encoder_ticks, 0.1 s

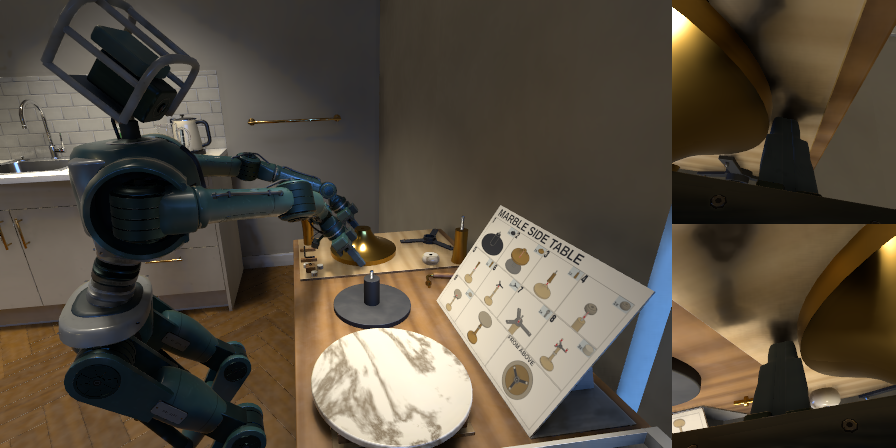R joints 83 -13 -118 53 -118 69 -76, 590 49 29, 54 -23 -81, 40 92 0, 0. L joints 78 34 -104 48 107 -34 -17, 697 281 29, 53 -24 -81, 43 90 0, 0. Torso joints 311. Base. Camera 152 -922 559, 32 88 -35, 93 -36 -4
2992,1900,708,2647,704,2836,1185,0,2939,2431,867,2600,3262,1664,1851,0,311,0,0,2048

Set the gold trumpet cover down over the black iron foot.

2989,1895,709,2635,704,2833,1178,0,2939,2431,868,2599,3263,1664,1850,0,311,0,0,2048
